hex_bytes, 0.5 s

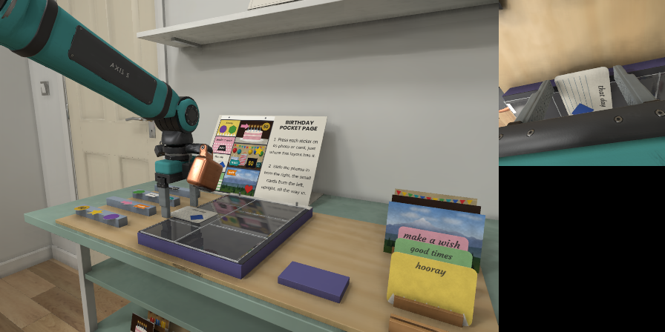R -169 237 702, 0 100 0, 51 0 86, 88. Camera 288, 0 19 98, 100 0 0

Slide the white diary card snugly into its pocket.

7F78038067E780381C3B5
